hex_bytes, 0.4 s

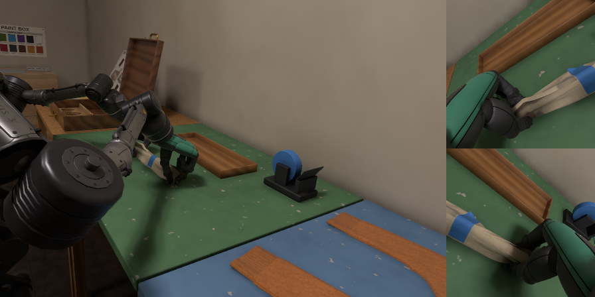R -92 326 731, -3 100 6, 77 -2 63, 3, tips 15 31 124, 24 54 127, 6 45 123, -9 40 58, -21 40 53. L -223 325 901, 6 100 -4, -77 2 -63, 5, tips 15 -25 125, 25 -48 125, 6 -43 122, -10 -41 58, -21 -40 53. Base. Camera 1120, 3 31 95, 100 -8 0

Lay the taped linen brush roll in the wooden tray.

822877656800800800FFF8008008008008008008008008007F480C7F77FC80A7F180E79264E800800800FEF8008008008008008007F58128068027F87ED7FB7F67F1800800800
